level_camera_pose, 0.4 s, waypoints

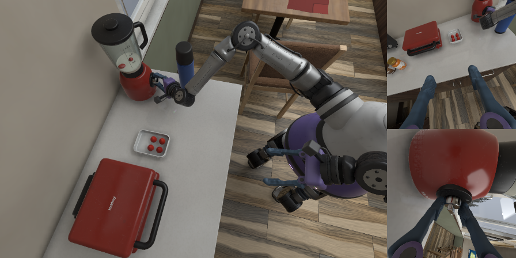R -196 731 561, -66 30 69, -1 -92 39, 31. L 201 516 98, -72 67 18, 26 1 97, 70. Camera 1725, -3 92 38, 100 3 0
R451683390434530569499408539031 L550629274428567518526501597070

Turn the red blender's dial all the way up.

R451683390432556548507440579000
